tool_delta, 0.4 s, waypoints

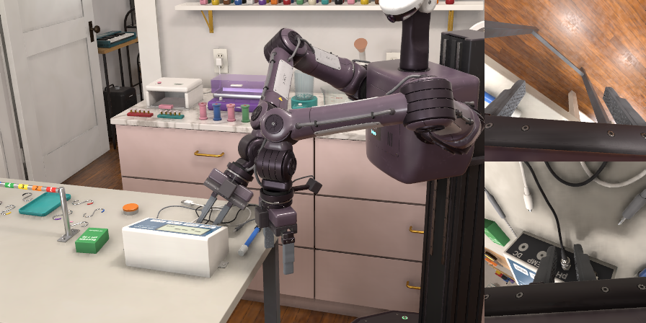R -110 648 1338, -57 75 -33, 82 50 -28, 24. L 50 659 1198, 0 100 0, 29 0 -96, 110. Camera 688, -1 35 94, 100 4 0

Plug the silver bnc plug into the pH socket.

R499500500500500500476 L501501500500500500500
